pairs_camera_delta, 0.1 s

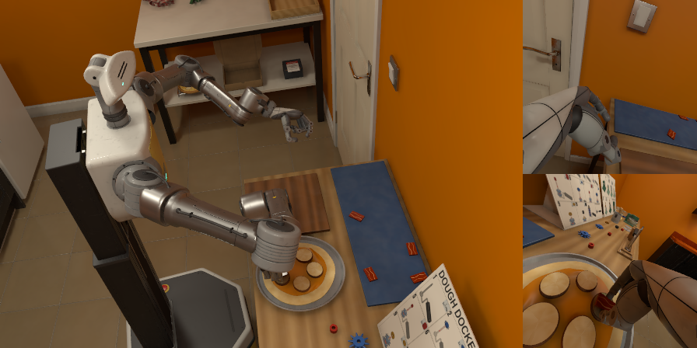R 55 302 1533, 26 68 69, 9 69 -72, 11, tips 15 30 134, 16 68 136, 7 47 79, -11 44 70. L 147 -127 1816, 40 92 -7, -90 37 -23, 17, tips 16 -27 123, 18 -74 124, 7 -47 80, -11 -43 71. Base. Camera 1330, -12 -71 -70

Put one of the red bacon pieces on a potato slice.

R: position x=+0 y=+0 z=+0 grip=+1 thumb thumb_x=+0 thumb_y=-1 thumb_z=+0 index index_x=+0 index_y=+2 index_z=+0 middle middle_x=+0 middle_y=+0 middle_z=+0 ring ring_x=+0 ring_y=+0 ring_z=+0 | L: position x=+0 y=+0 z=+0 grip=-1 thumb thumb_x=+0 thumb_y=+0 thumb_z=+0 index index_x=-1 index_y=+0 index_z=+0 middle middle_x=-1 middle_y=+0 middle_z=+0 ring ring_x=+0 ring_y=+0 ring_z=+0 | base forward=+0 left=+0 turn_left=+0.0
